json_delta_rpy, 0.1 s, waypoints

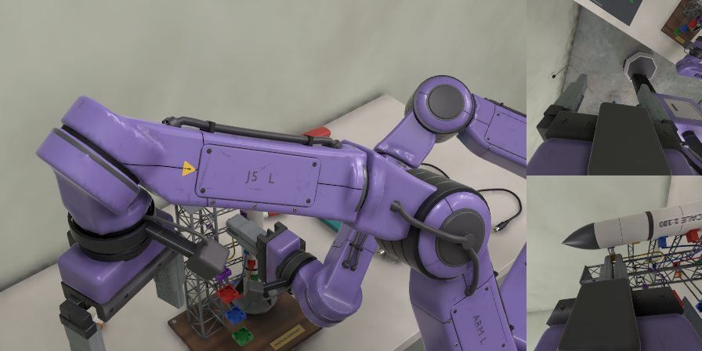R 560 59 254, 98 -20 0, 0 0 -100, 7. L 368 470 562, 0 0 -100, 0 -100 0, 94. Camera 11 765 1132, 44 -62 -65, -82 -57 -1

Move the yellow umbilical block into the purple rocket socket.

{"right": {"position": {"x": 0.6, "y": -4.2, "z": 0.0}, "rotation": {"roll": -0.1, "pitch": 0.2, "yaw": 0.4}, "grip": 0.00}, "left": {"position": {"x": -0.7, "y": 0.6, "z": -0.3}}}
